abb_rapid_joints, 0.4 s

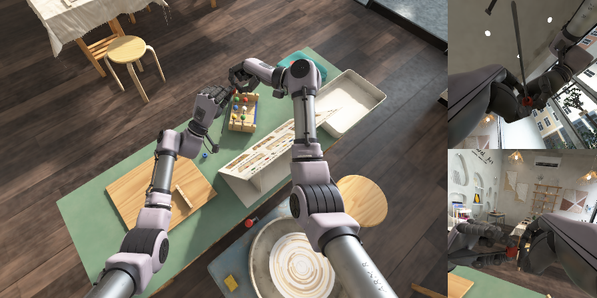R joints 47 -4 64 58 -71 -30, 700 -28 324, 2 67 -75, 71 52 48, 0, tips 14 39 108, 21 50 109, 5 44 69, -11 40 61, -27 39 55. L joints 27 -6 62 136 -50 -129, 671 -19 331, 77 -64 0, 0 0 -100, 9, tips 16 -28 124, 22 -60 126, 5 -44 65, -12 -42 58, -28 -40 53. Torso joints 605. Base. Head 0 65. Camera 221 0 857, 43 0 -90, 0 -100 0
T_ROB_R: MoveAbsJ [47.3,-3.7,64.4,58.3,-71.3,-29.6], vmax, fine, tool0;
T_ROB_R: g_MoveTo 0.0;
T_ROB_R: Set_thumb [14.2,39.3,107.9];
T_ROB_R: Set_index [21.2,50.5,109.5];
T_ROB_R: Set_middle [5.0,43.8,69.3];
T_ROB_R: Set_ring [-11.4,40.5,61.0];
T_ROB_R: Set_little [-27.4,38.8,55.3];
T_ROB_L: MoveAbsJ [27.4,-6.3,62.2,136.0,-50.3,-128.8], vmax, fine, tool0;
T_ROB_L: g_MoveTo 8.8;
T_ROB_L: Set_thumb [15.9,-28.1,124.3];
T_ROB_L: Set_index [21.6,-59.7,125.6];
T_ROB_L: Set_middle [5.0,-44.2,65.4];
T_ROB_L: Set_ring [-11.6,-41.9,58.0];
T_ROB_L: Set_little [-27.6,-39.6,52.8];
Set_torso [605.3];
Set_base [0.0,0.0,0.0];
Set_head [0.0,64.6];

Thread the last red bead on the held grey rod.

T_ROB_R: Set_thumb [17.0,43.1,106.1];
T_ROB_R: Set_index [21.1,46.4,106.6];
T_ROB_R: Set_middle [5.0,43.8,69.4];
T_ROB_R: Set_ring [-11.7,41.2,60.2];
T_ROB_R: Set_little [-27.6,38.6,54.5];
T_ROB_L: MoveAbsJ [27.5,-6.2,62.0,136.1,-50.4,-128.8], vmax, fine, tool0;
T_ROB_L: g_MoveTo 10.6;
T_ROB_L: Set_thumb [15.5,-26.7,124.3];
T_ROB_L: Set_index [21.6,-60.4,125.1];
T_ROB_L: Set_middle [5.0,-44.5,64.0];
T_ROB_L: Set_ring [-11.6,-41.9,56.9];
T_ROB_L: Set_little [-27.8,-39.5,52.5];
Set_base [0.0,0.3,0.0];
